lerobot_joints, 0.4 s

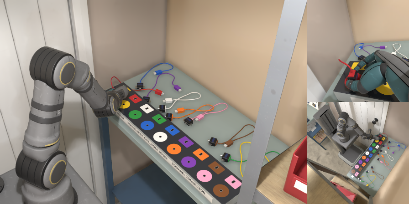R joints -24 16 -2 135 152 36 -98, 448 255 917, 10 81 -58, 99 -12 1, 16, tips 15 20 104, 15 60 106, 5 37 53. Torso joints 507. Base. Camera -155 -722 1838, 48 59 -65, 78 -62 1
{"j1.pos": -24.4, "j2.pos": 15.9, "j3.pos": -2.2, "j4.pos": 135.2, "j5.pos": 151.9, "j6.pos": 36.2, "j7.pos": -98.2, "grip.pos": 20, "thumb_x.pos": 15.3, "thumb_y.pos": 19.6, "thumb_z.pos": 103.9, "index_x.pos": 14.8, "index_y.pos": 59.5, "index_z.pos": 105.6, "middle_x.pos": 5.4, "middle_y.pos": 37.4, "middle_z.pos": 52.9, "t1.pos": 506.7, "forward.pos": 0.0, "left.pos": 0.0, "turn_left.pos": 0.0}

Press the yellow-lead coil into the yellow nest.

{"j1.pos": -23.7, "j2.pos": 14.6, "j3.pos": -2.3, "j4.pos": 135.7, "j5.pos": 150.3, "j6.pos": 35.7, "j7.pos": -97.1, "grip.pos": 25, "thumb_x.pos": 13.3, "thumb_y.pos": 15.6, "thumb_z.pos": 104.9, "index_x.pos": 13.8, "index_y.pos": 62.5, "index_z.pos": 105.6, "middle_x.pos": 5.4, "middle_y.pos": 36.3, "middle_z.pos": 62.3, "t1.pos": 507.0, "forward.pos": 0.0, "left.pos": 0.1, "turn_left.pos": 0.0}
